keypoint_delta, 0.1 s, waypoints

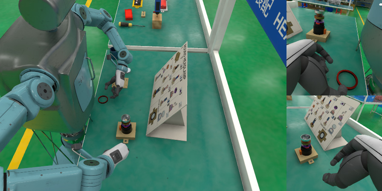R -97 722 367, -25 88 41, 85 0 53, 12, tips 16 28 124, 15 66 125, 6 43 74. L -176 868 790, -66 66 -35, -47 0 88, 38, tips 16 -10 114, 15 -83 114, 6 -44 74. Base. Camera 904, 1 75 67, 100 -1 0

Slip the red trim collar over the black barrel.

R499499501498502496505501501t500500500i500500500m500501500 L478516487502500497498500505t500500500i500500501m500500501 B500500500
